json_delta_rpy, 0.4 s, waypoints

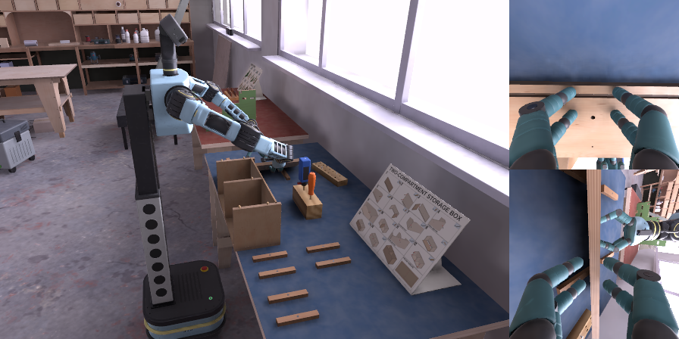R 511 -21 962, 0 83 -56, 1 56 83, 26, tips 19 -22 130, 19 20 130, -19 21 130, -19 -20 130. L 469 131 889, 0 -61 -79, 100 0 0, 49, tips 19 33 132, 19 -33 131, -19 -33 131, -19 32 131. Base. Camera -7 -1643 1735, 23 87 -43, 97 -25 -1

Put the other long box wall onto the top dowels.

{"right": {"position": {"x": 1.0, "y": 41.3, "z": -27.9}, "rotation": {"roll": -0.5, "pitch": -0.2, "yaw": -0.1}, "grip": 0.31, "thumb": {"thumb_x": 0.0, "thumb_y": -2.5, "thumb_z": 0.7}, "index": {"index_x": 0.0, "index_y": 5.8, "index_z": 1.4}, "middle": {"middle_x": 0.0, "middle_y": 5.8, "middle_z": 1.6}, "ring": {"ring_x": 0.0, "ring_y": -4.6, "ring_z": 0.8}}, "left": {"position": {"x": -1.2, "y": -3.1, "z": -5.6}, "rotation": {"roll": -0.4, "pitch": -0.3, "yaw": -0.1}, "grip": 0.46, "thumb": {"thumb_x": -0.3, "thumb_y": 0.5, "thumb_z": -0.2}, "index": {"index_x": 0.0, "index_y": -1.5, "index_z": 1.2}, "middle": {"middle_x": 0.0, "middle_y": 0.2, "middle_z": -0.1}, "ring": {"ring_x": 0.0, "ring_y": 0.3, "ring_z": 0.0}}, "base": {"forward": 0.0, "left": -0.1, "turn_left": 0.0}}
